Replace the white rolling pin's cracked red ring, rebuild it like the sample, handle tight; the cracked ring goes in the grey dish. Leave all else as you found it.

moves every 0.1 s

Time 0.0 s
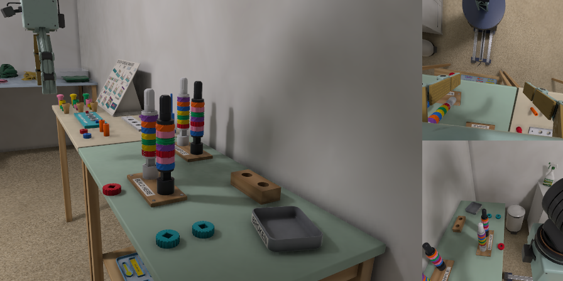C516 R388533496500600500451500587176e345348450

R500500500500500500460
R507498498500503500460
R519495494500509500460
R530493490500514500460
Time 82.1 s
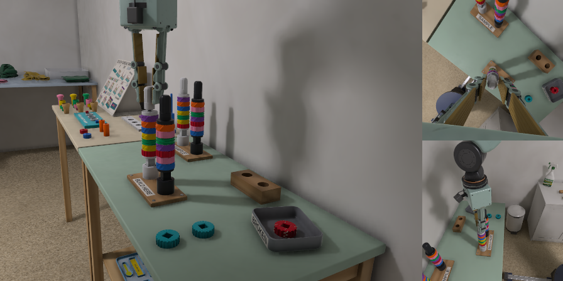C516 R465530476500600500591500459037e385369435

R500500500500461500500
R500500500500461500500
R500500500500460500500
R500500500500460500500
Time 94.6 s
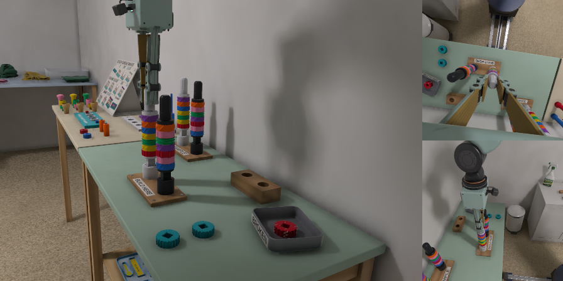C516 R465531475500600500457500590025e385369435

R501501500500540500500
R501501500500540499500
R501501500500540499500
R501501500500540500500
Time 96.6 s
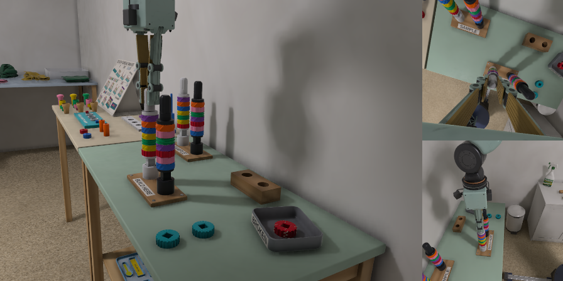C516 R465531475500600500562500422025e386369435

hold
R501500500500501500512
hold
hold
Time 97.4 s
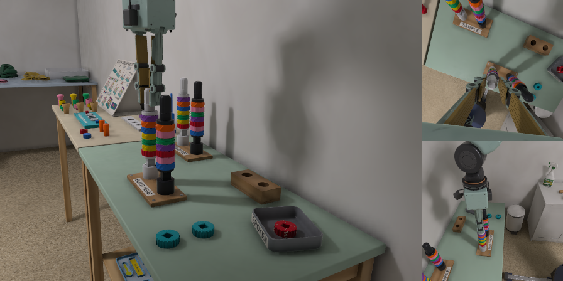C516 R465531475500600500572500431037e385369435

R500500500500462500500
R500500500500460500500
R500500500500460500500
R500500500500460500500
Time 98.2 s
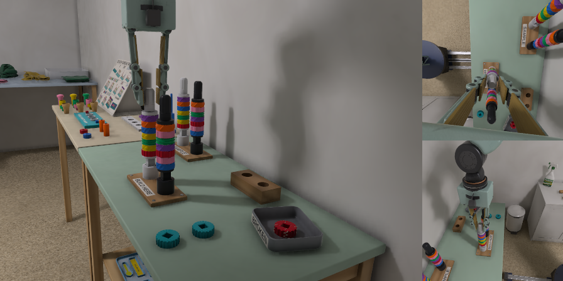C516 R465531476500600500589500545037e385369435

R500500500500460500500
R500500500499460500500
R500500500499460500500
R500500500500460500500
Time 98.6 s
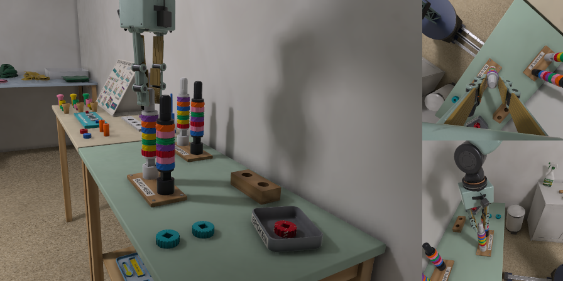C516 R465531476500600500546500589037e385369435

R500500500500461500500
R500500500500461500500
R500500500500460500500
R500500500500460500500
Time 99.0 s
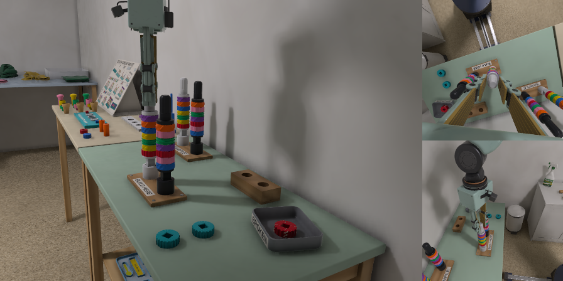C516 R465531475500600500487500599037e385369435

R500500500500460500500
R500500500500460500500
R500500500500460500500
R500500500500460500500
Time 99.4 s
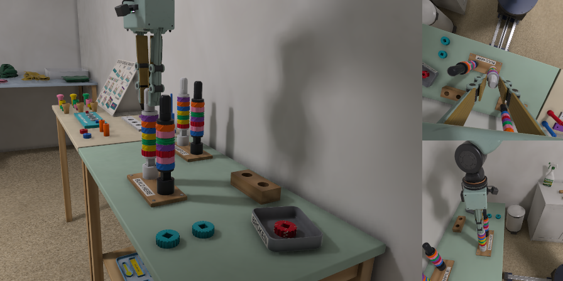C516 R465531476500600500431500573037e385369435

R500500500500461500500
R500500500500461500500
R500500500500460500500
R500500500500460500500
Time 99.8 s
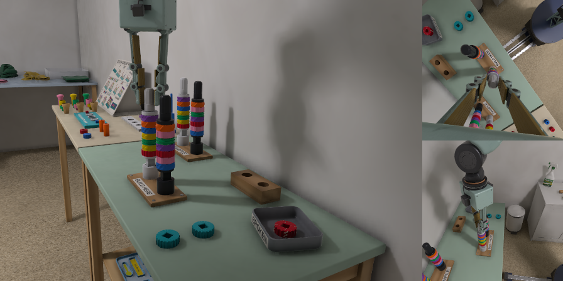C516 R465531475500600500402500520037e385369435

R500500500500460500500
R500500500500460500500
R500500500500460500500
R500500500500461500500
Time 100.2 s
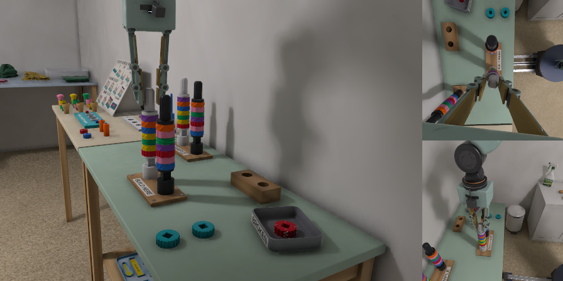C516 R465531475500600500409500459037e386369435

R500500500500461500500
R500500500500469500500
R500500500500485500500
hold
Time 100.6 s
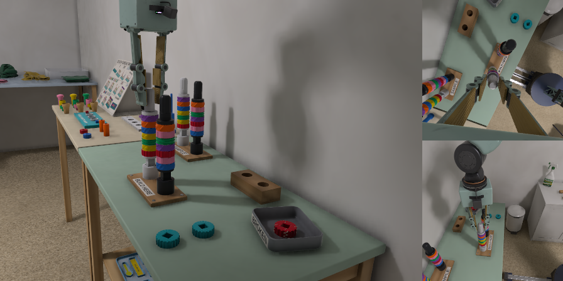C516 R465531475500600500429500429037e386369435

hold
R500500500500501499463
hold
hold
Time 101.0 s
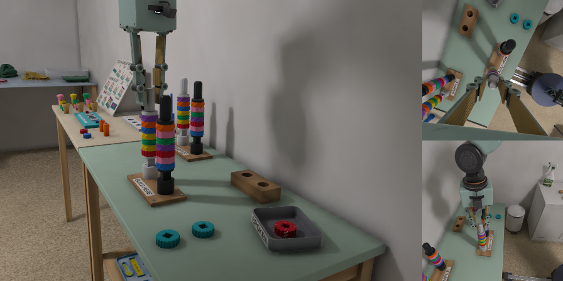C516 R465531476501600500429500430032e385369435

hold
hold
hold
R501500501500509500500
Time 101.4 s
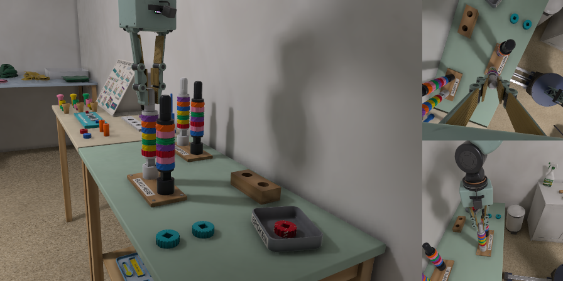C516 R465531475500600500427500431025e385369435

R501500501500525500500
R501501501500536500500
R501501501501540500500
R501501501501540500500
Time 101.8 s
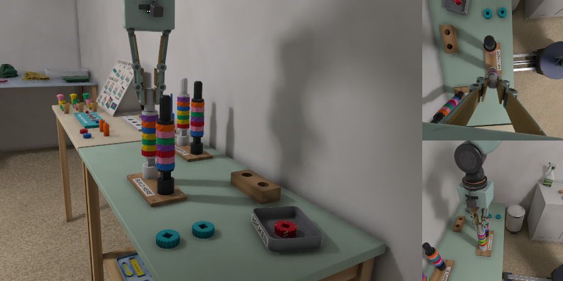C516 R465531475500600500402500478025e385369435

R501501501500540500500
R501501501500540500500
R501501501500540500500
R501501501500540500500
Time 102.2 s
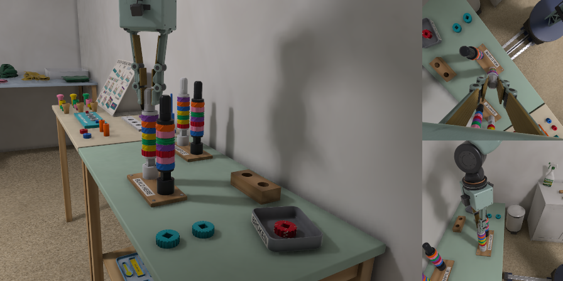C516 R465531475500600500407500538025e385369435

R501501501500540499500
R501501501500540499500
R501501501500540499500
R501501501500540500500
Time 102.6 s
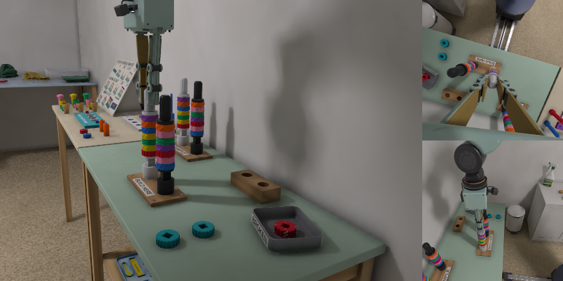C516 R464531475500600499440500580025e385369435

R501501501501540500500
R502501500500540499500
R502501500500540499500
R501501500500540499500
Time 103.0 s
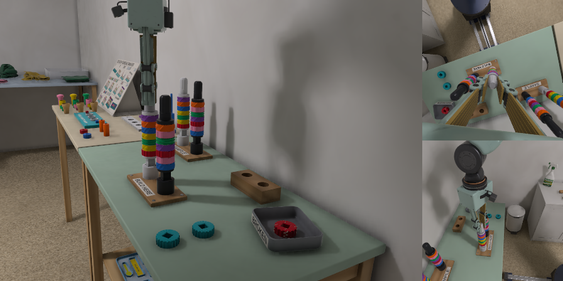C516 R464531475499600500496500600025e386369435

R501501500500540499500
R501501501500539499500
R502501500500540500500
R502501500500540500500
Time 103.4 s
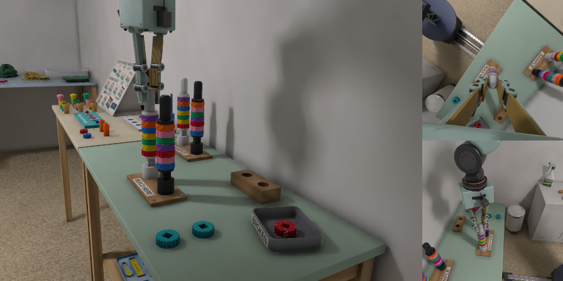C516 R465531476499600500560500580025e386369435

R501501500500540499500
R501501500500540499500
R501501500500540500500
R501501500500539500500
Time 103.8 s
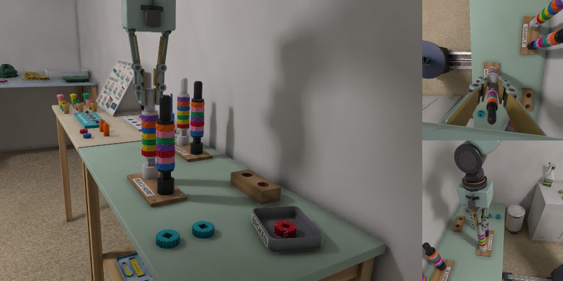C516 R465531476500600500595500531025e386369435

R501501500500539500500
R501501500500540500500
R501501500500540500500
R501501500500540500500
